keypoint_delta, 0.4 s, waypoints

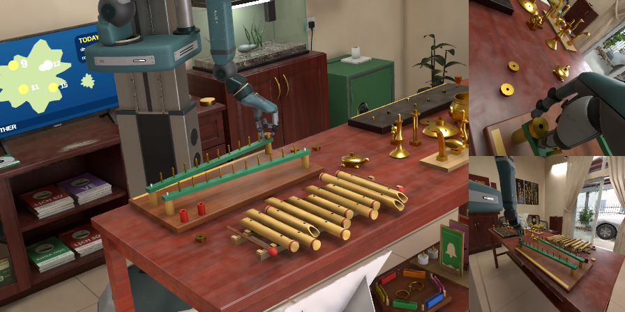R 37 680 1950, 0 100 0, 95 0 -32, 1, tips 2 34 125, 29 58 125, 7 44 73. Base. Camera 1551, -4 36 93, 100 10 0

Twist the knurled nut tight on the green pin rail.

R500499500504500498496500502t513505497i491495497m500500499 B500500500
